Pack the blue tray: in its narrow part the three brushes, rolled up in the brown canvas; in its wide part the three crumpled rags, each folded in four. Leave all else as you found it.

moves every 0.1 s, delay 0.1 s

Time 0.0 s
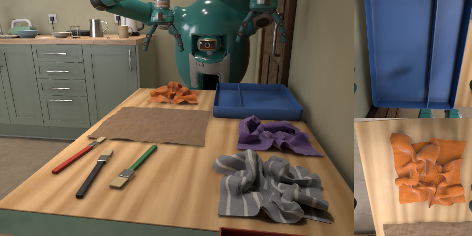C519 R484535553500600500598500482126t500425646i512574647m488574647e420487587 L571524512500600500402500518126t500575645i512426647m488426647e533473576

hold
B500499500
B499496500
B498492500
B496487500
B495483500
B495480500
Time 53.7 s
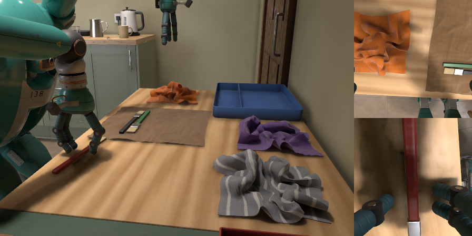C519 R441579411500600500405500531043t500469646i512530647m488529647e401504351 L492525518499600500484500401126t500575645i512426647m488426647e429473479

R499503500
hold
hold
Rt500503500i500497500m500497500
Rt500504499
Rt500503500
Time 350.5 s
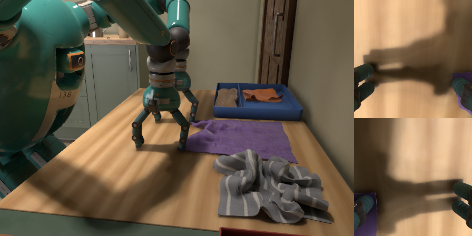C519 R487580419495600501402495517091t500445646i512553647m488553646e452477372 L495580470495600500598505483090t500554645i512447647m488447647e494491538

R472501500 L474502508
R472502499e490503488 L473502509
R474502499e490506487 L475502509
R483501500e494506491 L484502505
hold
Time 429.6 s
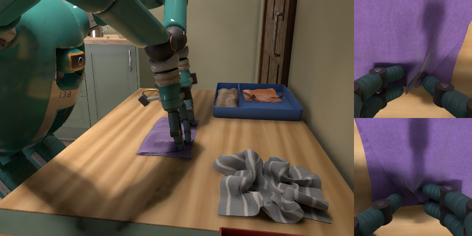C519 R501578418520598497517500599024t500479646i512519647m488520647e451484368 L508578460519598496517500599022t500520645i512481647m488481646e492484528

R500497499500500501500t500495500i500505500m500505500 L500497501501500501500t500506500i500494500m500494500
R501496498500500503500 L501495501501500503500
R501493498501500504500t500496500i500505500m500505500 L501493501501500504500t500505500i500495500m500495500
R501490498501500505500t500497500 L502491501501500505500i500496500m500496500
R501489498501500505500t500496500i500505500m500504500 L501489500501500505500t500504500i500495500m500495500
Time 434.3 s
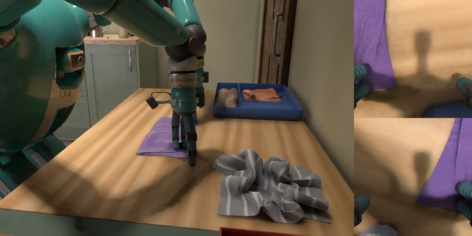C519 R503578402503599487483514598101t500441646i512558647m488559646e452486368 L514578478505599513532486594100t500559646i512442647m488442646e493486534

R496502494499506500500m500499501 L499502505501497500500m500500501
R496502494499506500500i500499500 L499502505501497500500i500501500
R496502494498507500500i500498500m500497501 L500502505501496500500m500502501
R496502493498507501500 L500502505502496500500i500502500
R496502493499506501500i500497501m500495501 L500502506502497500500m500504501
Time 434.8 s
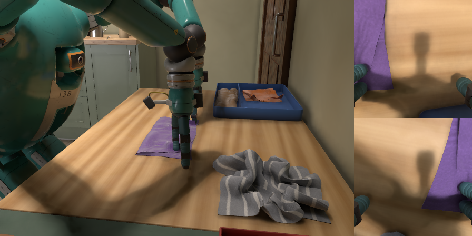C519 R501578400501599486495514599103t500441646i512560646m488561646e450486366 L513578479504599513526487596102t500559646i512441646m488438646e493486536

R496502493499506500500m500494501 L499502506501497500500i500502500m500506501
R496502494499507500500i500497501 L499502506501496500500i500502500
R496502494499507500500m500494501 L499502505502496500500i500502500m500507501
R497502493499507501500i500496501m500494501 L500502505502497500500m500507501
R497502493499507501500i500496501 L500502505501497500500m500508501e499497501
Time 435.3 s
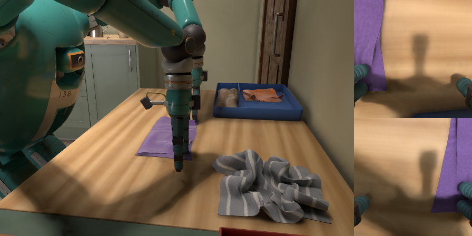C519 R500578397500599487506513599101t500441646i512560646m488559647e448486365 L513578481503599514520486597101t500559646i512442646m488439646e493486538

R496502494499507501500i500495501e499498500 L500502506501496500500
R496502494498507500500i500495500e498495500 L499502506502496500500m500507501
R496502494498506500500 L499502505502497500500i500502501
L500502504501498500500i500502501
R499502497
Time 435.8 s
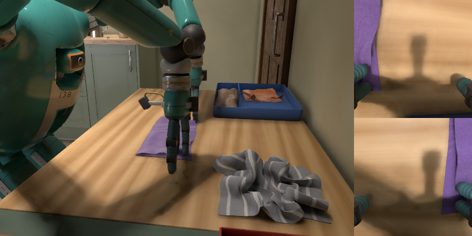C519 R498578395498599486517514598099t500441646i512557646m488557647e447485364 L512578483502599514515486598100t500559646i512441646m488443647e493485539

R499502497499501501500
Ri500498501m500497500 Lm500503500
hold
Li500503501m500502500
R500502499i500498501 Lm500501500
Lm500500501
R500502498m500499501 Li500504501m500499501
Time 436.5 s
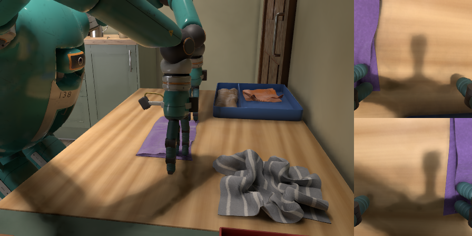C519 R498578395498599487518514597099t500441646i512557647m488556646e447485364 L512578483502599513514486598099t500559646i512441647m488445647e493485539

R499502496 L500502503501499500500m500499500
R499502495499501500500i500499500 L500502504m500498500
R499502495499502500500m500499500 L500502504502499500500
R499502495m500499500 L500502504502499500500
R499502496i500497501
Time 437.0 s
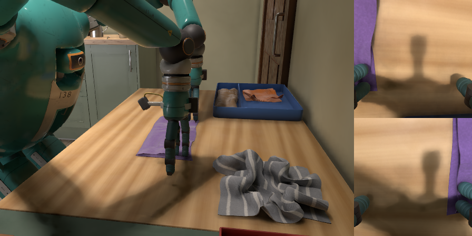C519 R498578393498599487519513597100t500441646i512559646m488558647e446485363 L512578484502599514513486598100t500559646i512441647m488442647e493485540

R499501497 L500501503501499500500i500504500m500501500
R499499498i500496501 L500499502
R499496499i500495501 L500496501i500504500
R499491500m500499500 L500491500
R499487500i500499500m500501500 L499486500i500498500
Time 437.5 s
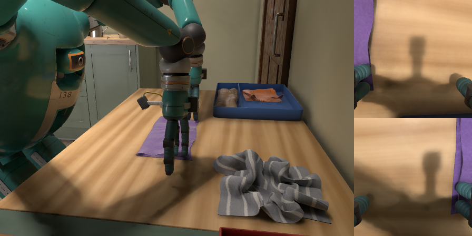C519 R497577393497599486519514597099t500441646i512556647m488557647e446484362 L512577485501599514512485598098t500559646i512445647m488442647e493484540

R499485500i500502500 L498484499i500497500
R499484501 L498484498t500499500i500501500
R498484501i500502500 L497486498t500491501i500508501m500506501e497490499
R497484500i500501499 L497487496t500495500i500504500m500504500e497490498
R496484500 L496488493499501500500t500496500i500502500m500504500e498493496
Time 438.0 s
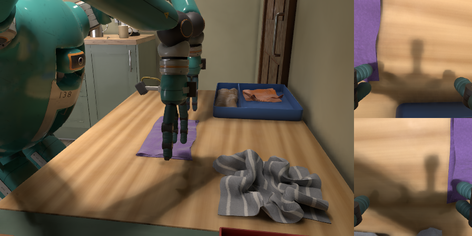C519 R496568393497599486519514597100t500441646i512558647m488558647e443481361 L511569484502599515512485598091t500555646i512448647m488445647e491480541

R496485500 L494489490i500503499m500503499
R495485500501500500500 L493489488499500500500m500504500
R494484499502500500500 L493488486499500500500t500498500i500504500m500504500
R493484499502500500500 L492488484498501501500t500497500i500504500m500505500
R492484500502500500500 L491489481t500491500i500505500
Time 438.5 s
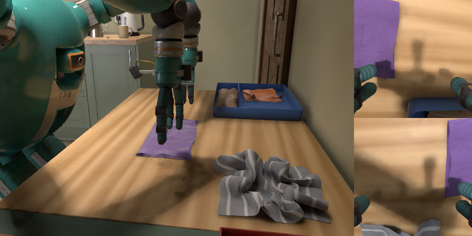C519 R494560393498599488520512597100t500441646i512558646m488558647e439478359 L508562478502599513513487598084t500552646i512452647m488450647e490476539

R492484500502499500500 L491489479498500500500t500496500i500505500m500505500
R491484499502499500500 L490490477497500500500t500491500i500505500m500505500e497493485
R489483499502500500500 L489490475497501500500i500505500m500505500
R489483499503500499500e484493494 L488491473497501500500t500492500i500505500m500505500
R489483499503499499500 L487491471497501501500t500496500i500505500m500505500
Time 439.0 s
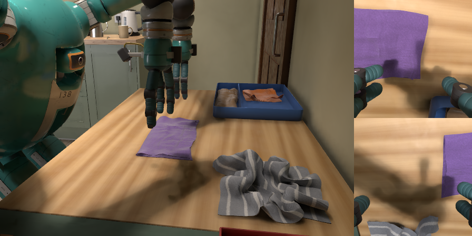C519 R489551393499600492519508598100t500441646i512558646m488558647e432476356 L502557466502600508514492599066t500541646i512459647m488457647e489474532

R488483499503499500500 L487491469497501501500t500495500i500505500m500505500
R487483499503500500500 L486492467497501501500t500495500i500505500m500505500
R487483499504500500500 L485492465496501500500t500495500i500505500m500505500
R486482498504499500500 L484493464496502500500t500495500i500505500m500505500e494500474
R488485499503499500500 L486495470497501500500i500505500m500505500e493498477
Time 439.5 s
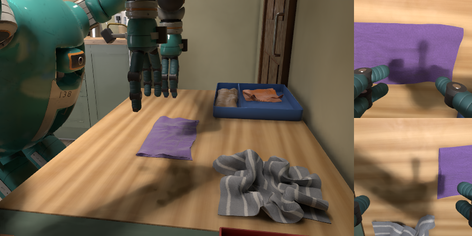C519 R482542392500600498518502598100t500441646i512558646m488558647e423474352 L495552448500600502516498599052t500534646i512466647m488464647e488474520

L493497484498500500500t500497499i500501500m500501500
R499498500 Lt500493498i500505499m500505499
R501500501500500500500 Lt500500499i500501500m500503500
L500501501t500502500
L500505500
